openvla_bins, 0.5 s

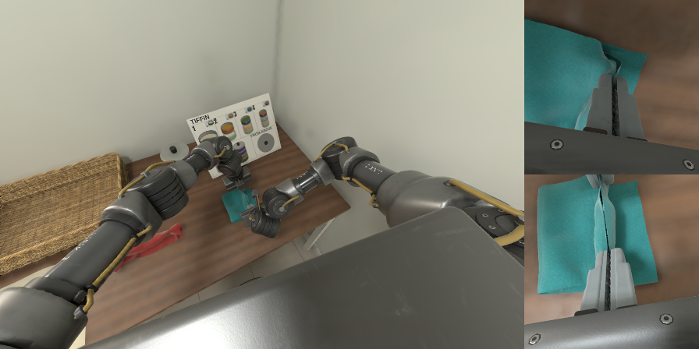R -48 138 761, -28 -8 96, 89 -39 23, 2. L -91 65 820, 10 51 85, 88 -45 16, 3. Base. Camera 756, 0 -59 -81

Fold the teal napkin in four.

129 128 128 129 128 127 9 128 128 128 128 129 127 9 128 128 128
